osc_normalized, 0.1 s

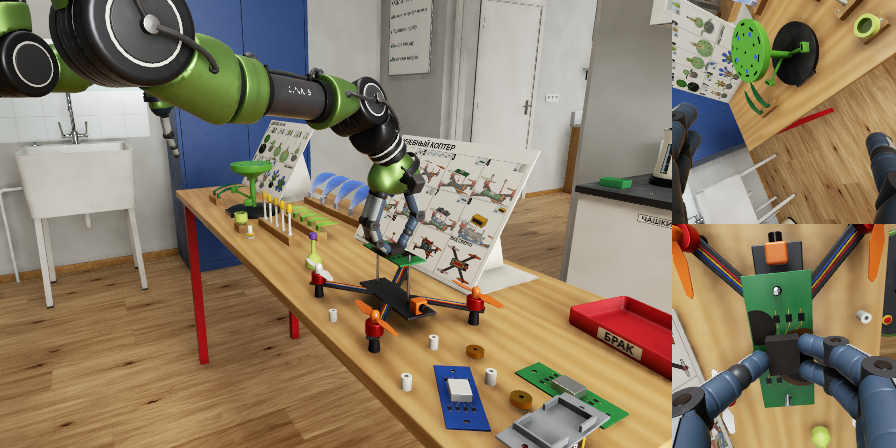R 576 -171 906, 1 0 -100, -97 23 -1, 22, tips 0 -20 145, 12 19 146, -12 19 146. L 482 494 1065, 59 41 -70, -58 -39 -72, 126, tips 0 75 145, 12 -74 147, -12 -74 147. Base. Camera 47 -690 1148, 59 76 -27, 79 -62 -1

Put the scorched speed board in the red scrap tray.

[-0.003, -0.012, 0.053, 0.000, 0.000, 0.000, 0.89, 0.000, 0.000, 0.000, 0.000, 0.000, 0.000, 0.000, 0.000, 0.000, 0.000, 0.000, 0.000, 0.000, 0.000, 0.000, -1.00, 0.000, 0.000, 0.000, 0.000, 0.000, 0.000, 0.000, 0.000, 0.000, 0.000, 0.000, 0.000]
